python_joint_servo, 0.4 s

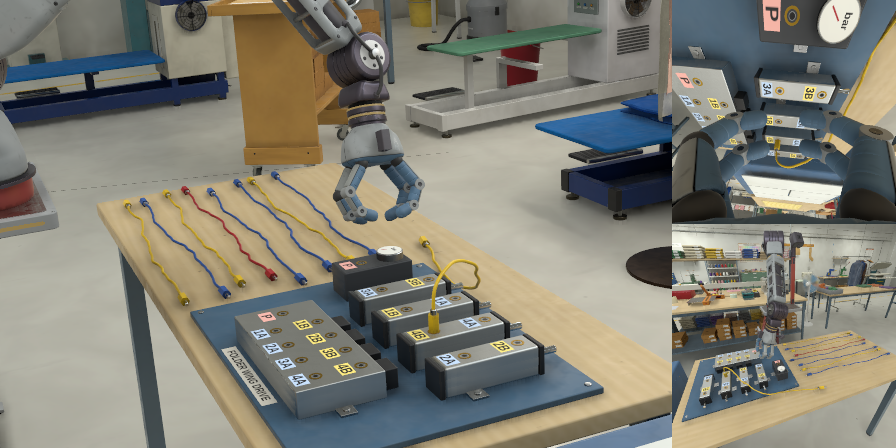R joints 15 50 95 -36 39 8, 742 -245 146, -6 -37 -93, 99 8 -9, 31, tips 18 -24 131, 18 24 131, -18 24 131, -18 -24 130. Torso joints 567. Base. Camera 151 -1682 661, 32 89 -31, 93 -36 -7
arm.servo_j([0.259, 0.864, 1.659, -0.629, 0.677, 0.146])
arm.gripper.move(0.031)
arm.move_thumb(0.018, -0.024, 0.131)
arm.move_index(0.018, 0.024, 0.131)
arm.move_middle(-0.018, 0.024, 0.131)
arm.move_ring(-0.018, -0.024, 0.130)
torso.move(0.567)
base.move(0.000, 0.000, 0.000)

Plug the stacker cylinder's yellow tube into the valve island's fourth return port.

arm.servo_j([0.247, 0.969, 1.341, 0.055, 0.927, -0.292])
arm.gripper.move(0.032)
arm.move_ring(-0.018, -0.025, 0.131)
